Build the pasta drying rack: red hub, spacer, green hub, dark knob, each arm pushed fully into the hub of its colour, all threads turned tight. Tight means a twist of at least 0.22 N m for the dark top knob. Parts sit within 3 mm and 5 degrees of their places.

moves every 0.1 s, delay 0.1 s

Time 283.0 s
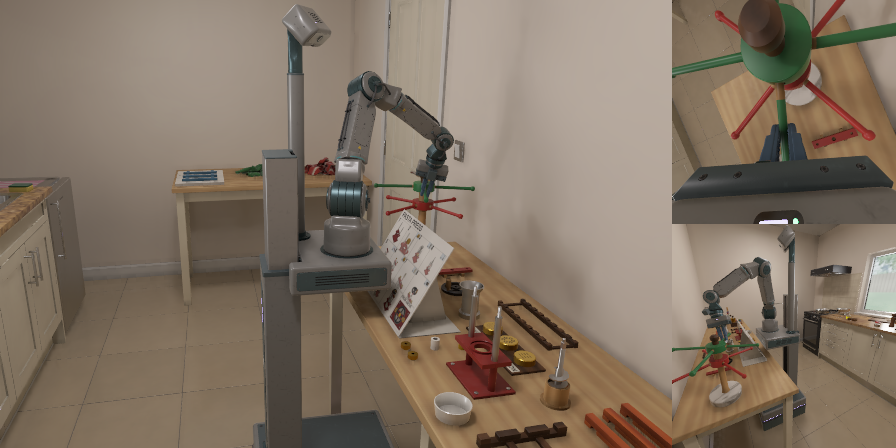C517 R583623751468590529593536491011e530528706

R499499502502501517500
R503501502499501483500
R502501501497501460500
R502501502497501454500e434472479
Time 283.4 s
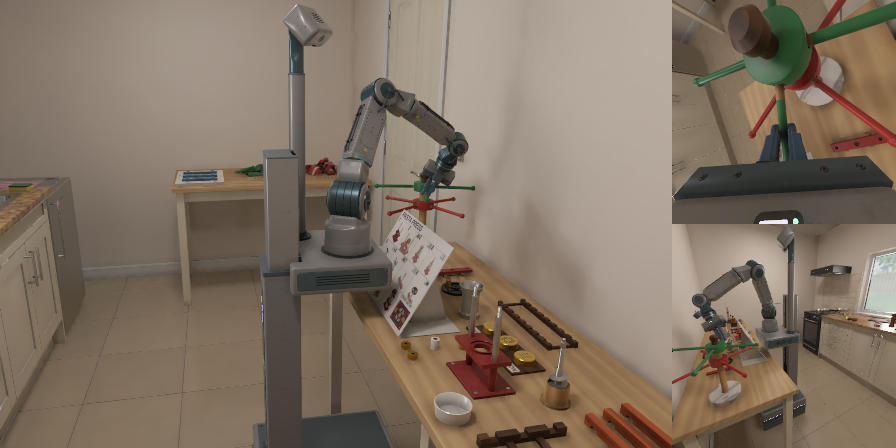C517 R584623752475593529595529489011e528527705

R504501502496499454500
R504500501496499454500
R504499502496499454500
R504499502496499455500
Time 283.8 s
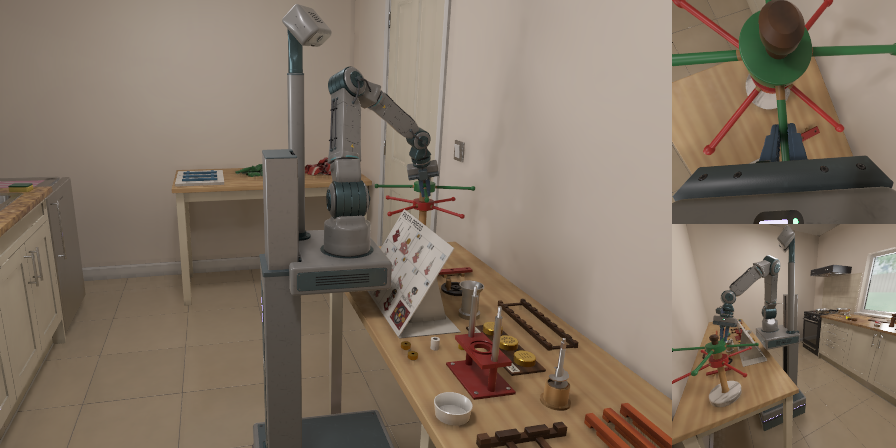C517 R585624751529593523596473489011e508522701

R501498503498499479500
R498500503501499513500
R499502501503499536500e565479484
R498501501504499543500
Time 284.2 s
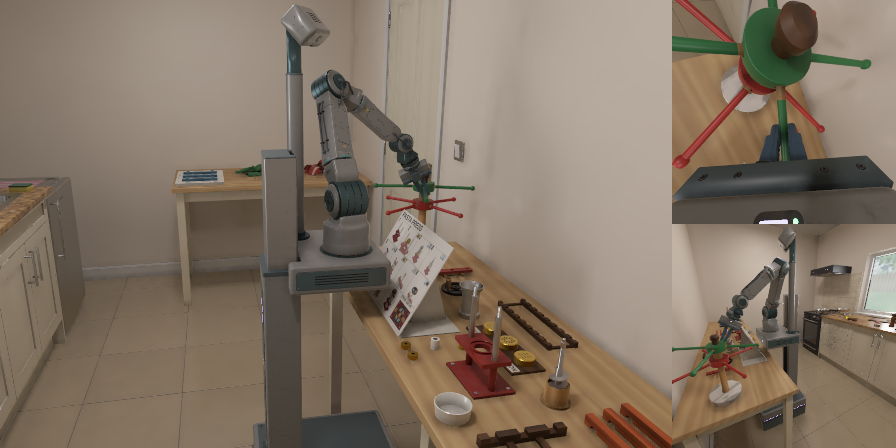C517 R585624752533592521594469490011e503522702

R496498504504500535500
R498498504503500519500
hold
hold
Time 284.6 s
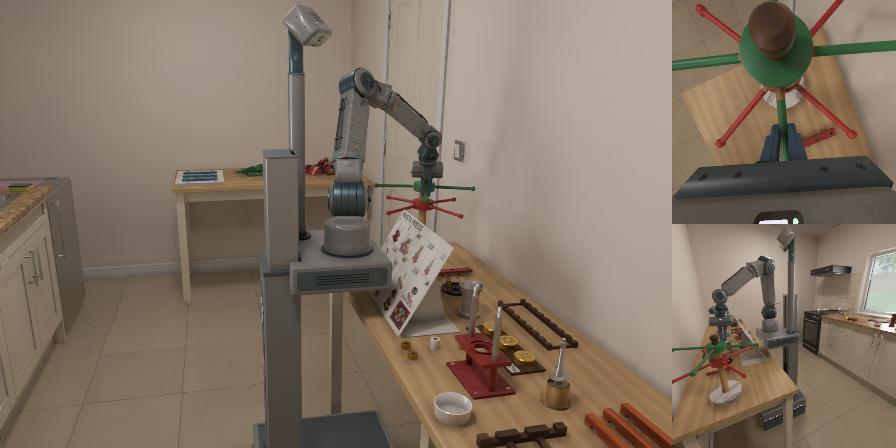C517 R584624752502597525599501490011e517522702

hold
hold
R502500501500500483500
R504500501498501467500
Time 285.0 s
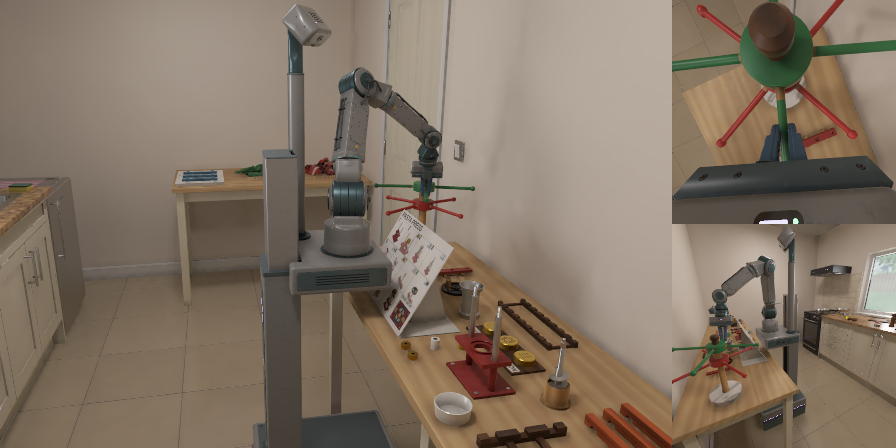C517 R585624752504597525599499490011e517522702

R503499501497501458500
R503498503497500457500
R501498504499499480500
R498500503501499514500e524492493
